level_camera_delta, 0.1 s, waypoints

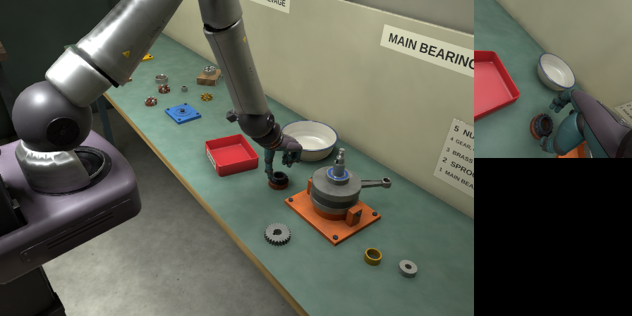R 109 635 844, 2 100 2, 68 -2 73, 57, tips 15 11 124, 23 83 125, 6 83 126, -10 40 66, -22 39 60. Base. Camera 692, 0 58 81, 100 1 0

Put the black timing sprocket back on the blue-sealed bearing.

R500524500500500500497t500503500i500497500m500497500r500500500l500500500 B500500500
